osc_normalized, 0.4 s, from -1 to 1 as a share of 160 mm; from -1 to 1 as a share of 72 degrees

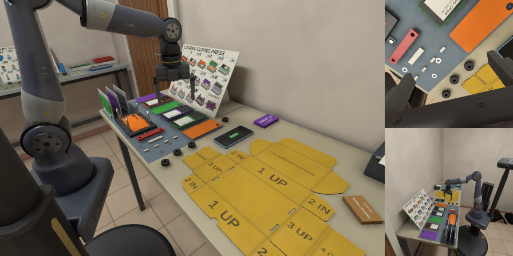R 218 -375 164, 0 0 -100, 0 -100 0, 110. Base. Camera -473 -384 445, 86 -5 -51, -10 -99 -7

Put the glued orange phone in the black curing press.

[0.247, 0.377, -0.021, 0.001, 0.001, -0.134, -1.00, 0.000, 0.000, 0.000]
